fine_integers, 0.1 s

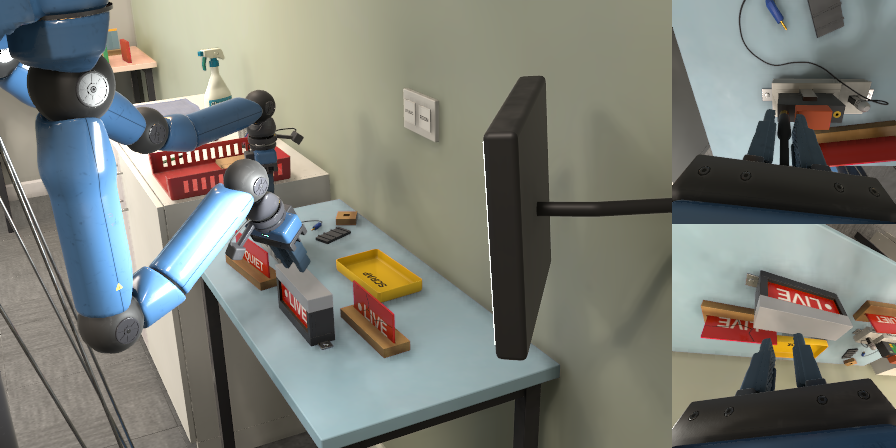R 463 -128 174, 47 16 -87, -32 95 0, 25. L 676 335 123, 0 0 -100, -37 -93 0, 23. Base. Camera -258 -1331 824, 52 76 -38, 81 -58 -5
46331,-12809,17379,-4255,25886,1098,2504,67569,33481,12307,30835,-6000,60,2332,0,0,0

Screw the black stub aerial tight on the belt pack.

46333,-12806,17377,-4256,25886,1097,2504,67592,33483,12268,31415,-555,56,32,-16,-14,-1
